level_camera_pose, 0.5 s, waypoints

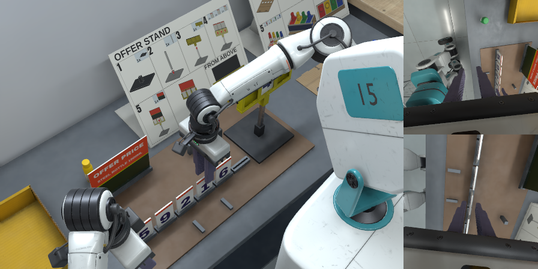R -5 1039 699, 0 100 0, -67 0 74, 24. L -123 859 390, 17 97 16, -68 0 74, 30. Base. Camera 1146, -1 78 62, 100 1 0
R499760425500600500433500574024 L469715348517597516432500574030 B500500500

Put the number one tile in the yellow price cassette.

R499764425499600500433499574024
